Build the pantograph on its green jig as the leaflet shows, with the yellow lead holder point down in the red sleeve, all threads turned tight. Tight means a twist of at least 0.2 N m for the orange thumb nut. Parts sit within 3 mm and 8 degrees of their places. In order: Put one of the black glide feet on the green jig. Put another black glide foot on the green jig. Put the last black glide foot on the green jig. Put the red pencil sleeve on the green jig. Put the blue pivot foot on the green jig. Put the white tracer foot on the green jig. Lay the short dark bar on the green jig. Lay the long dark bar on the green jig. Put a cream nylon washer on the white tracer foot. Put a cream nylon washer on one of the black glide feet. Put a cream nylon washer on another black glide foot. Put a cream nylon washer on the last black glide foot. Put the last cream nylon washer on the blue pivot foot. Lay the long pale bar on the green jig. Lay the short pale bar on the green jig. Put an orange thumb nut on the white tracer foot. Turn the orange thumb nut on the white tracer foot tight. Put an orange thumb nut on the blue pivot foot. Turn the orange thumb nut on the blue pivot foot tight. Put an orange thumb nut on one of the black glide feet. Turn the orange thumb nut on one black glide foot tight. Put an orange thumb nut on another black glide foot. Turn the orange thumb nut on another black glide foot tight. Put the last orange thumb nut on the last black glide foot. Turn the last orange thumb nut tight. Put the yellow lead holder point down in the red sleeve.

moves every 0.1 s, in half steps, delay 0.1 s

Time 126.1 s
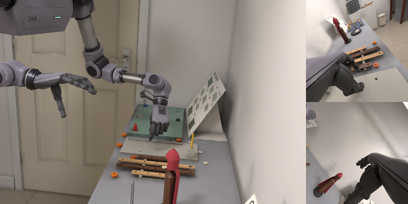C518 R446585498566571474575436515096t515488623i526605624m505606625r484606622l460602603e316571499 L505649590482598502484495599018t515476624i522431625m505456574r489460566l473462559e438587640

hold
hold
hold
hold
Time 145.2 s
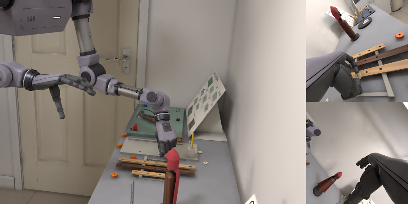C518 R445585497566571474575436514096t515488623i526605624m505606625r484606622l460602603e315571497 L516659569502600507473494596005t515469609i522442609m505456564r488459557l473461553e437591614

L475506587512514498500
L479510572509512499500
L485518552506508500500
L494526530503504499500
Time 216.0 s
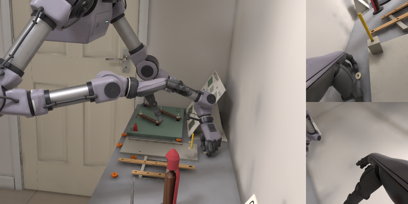C518 R519585505571571500564436542096t515488623i526605624m505606625r484606622l460602603e399571456 L569671600500600500464500593016t515475608i523432610m505457575r489460566l473463559e497579613

hold
L500502500
L500504500
hold
L500502500
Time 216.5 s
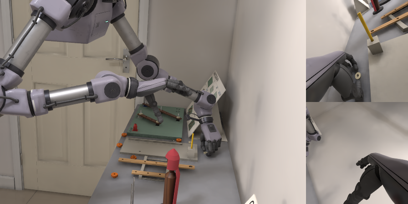C518 R519585505571571500564436542096t515488623i526605624m505606625r484606622l460602603e399571456 L569672600500600500464500593016t515475608i523432609m505457575r489460566l473463559e497579613

hold
Li500500501
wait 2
Lt501496500i500503500
Lt500495500i499505500
hold
Li500504500
Li499504500
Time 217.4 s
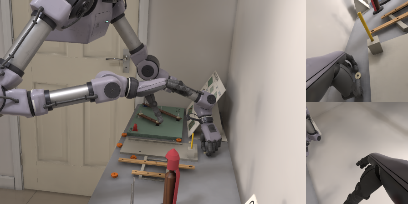C518 R520585505571571500564436542096t515488623i526605624m505606625r484606622l460602603e399571456 L569672600500600500464500593010t515471608i522437609m505457575r489460566l473463559e498579613

Lt500499500i499504500
Lt500498500i499504500
Lt500501500i500500501
Lt501498499i500501499m500500498r500500499l500500499
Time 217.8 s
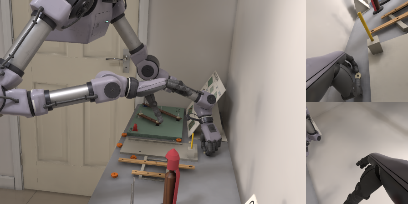C518 R520585505571571500564436542096t515488623i526605624m505606625r484606622l460602603e399571456 L569672600500600500464500593007t515470608i522441609m505457575r489460566l473463559e498579613

Lt501497499i500503499m500500497r500500497l500500497
Lm500500497
L500502500t501496499i500504499m500500497r500500497
Lm500500497r500500497l500500498
Lt500495499m500500497l500500498
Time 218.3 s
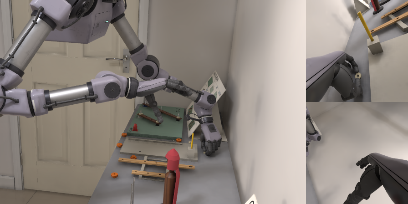C518 R520585505571571500564436542096t515488623i526605624m505606625r484606622l460602603e399571456 L569672600500600500464500593006t516470608i522441609m505456571r489460563l473463557e498579613

Lm500500497r500500497l500500498
L499486502
L496462505500498500500m500500497r500499498l500499498
L479446520500488500500
